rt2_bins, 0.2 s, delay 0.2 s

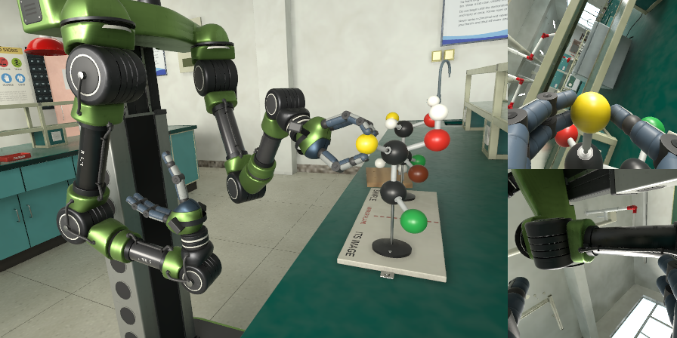R 154 -218 1023, -68 -3 73, -73 -3 -68, 126, tips 0 -75 146, 12 74 147, -12 74 147. L 592 -114 1086, 92 -40 -5, -18 -30 -94, 31, tips 0 24 144, 12 -24 146, -12 -24 146. Base. Camera 660 -743 1197, -42 88 -23, 91 42 -7

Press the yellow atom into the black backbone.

0 128 128 128 128 128 128 0 128 128 128 128 128 128 128 128 128 128 129 127 128 128 129 222 128 128 128 128 128 128 128 128 128 128 128 128
